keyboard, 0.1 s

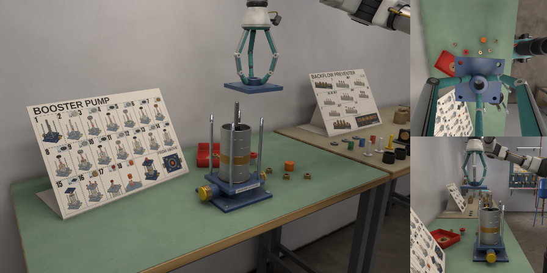R 144 144 996, 0 100 0, 6 0 -100, 41, tips 0 -27 198, 23 14 199, -23 14 199. Camera 458, 0 31 95, 100 -1 0

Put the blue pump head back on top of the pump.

> a10 r5 s21 x15
